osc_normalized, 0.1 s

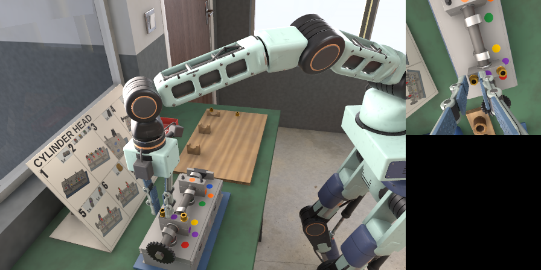R 652 259 143, 0 0 -100, -94 34 0, 22. Base. Camera 532 778 688, 2 -83 -56, -100 1 -6

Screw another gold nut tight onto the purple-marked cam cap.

[0.001, 0.001, -0.003, 0.002, -0.002, 0.332, 0.68, 0.000, 0.000, 0.000]
